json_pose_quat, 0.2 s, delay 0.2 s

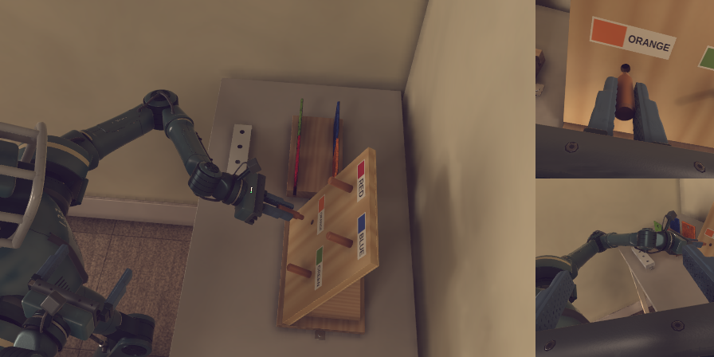R 257 -107 409, 26 96 -14, 96 -27 -5, 110. L 573 218 151, 89 0 -46, 0 -100 0, 17. Base. Camera 572 -624 1342, -3 62 -79, 100 8 2
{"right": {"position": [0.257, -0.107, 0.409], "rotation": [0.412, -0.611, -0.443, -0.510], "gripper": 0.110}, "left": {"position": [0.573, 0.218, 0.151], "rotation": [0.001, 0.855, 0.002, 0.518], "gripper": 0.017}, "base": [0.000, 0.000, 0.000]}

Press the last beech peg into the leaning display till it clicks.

{"left": {"position": [0.579, 0.218, 0.149], "gripper": 0.000}}
